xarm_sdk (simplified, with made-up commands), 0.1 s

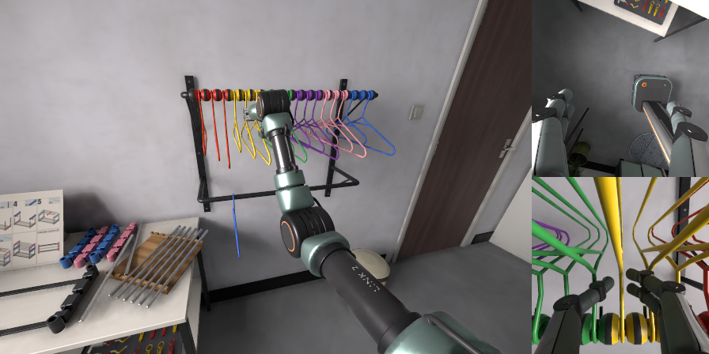R 795 -391 571, 94 -29 -20, 30 96 -2, 16, tips 0 -17 146, 12 16 146, -12 16 146. L 350 400 353, 0 0 -100, 0 -100 0, 126, tips 0 75 145, 12 -74 147, -12 -74 147. Base. Head -30 23. Camera 134 -46 642, 80 -46 -39, -50 -87 0
right.set_servo_cartesian([795.4, -390.8, 571.0, -175.4, 78.4, 167.3])
right.set_gripper_position(110)
right.move_thumb(0.0, -17.5, 146.0)
right.move_index(11.5, 15.7, 146.5)
right.move_middle(-11.5, 16.3, 146.4)
left.set_servo_cartesian([349.5, 400.0, 352.8, 179.8, 0.2, 0.0])
left.set_gripper_position(850)
left.move_thumb(0.0, 75.1, 145.4)
left.move_index(11.5, -74.1, 146.5)
left.move_middle(-11.5, -74.1, 146.5)
base.move(0.0, 0.0, 0.0)
head.move(-30.1, 23.1)

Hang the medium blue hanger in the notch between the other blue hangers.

right.set_servo_cartesian([791.5, -389.5, 572.0, -175.4, 78.4, 167.3])
right.set_gripper_position(114)
right.move_thumb(0.0, -17.6, 146.0)
right.move_index(11.5, 15.8, 146.4)
right.move_middle(-11.5, 16.5, 146.4)
left.set_servo_cartesian([349.6, 400.0, 352.8, 179.8, 0.2, 0.0])
base.move(0.0, -0.1, 0.0)
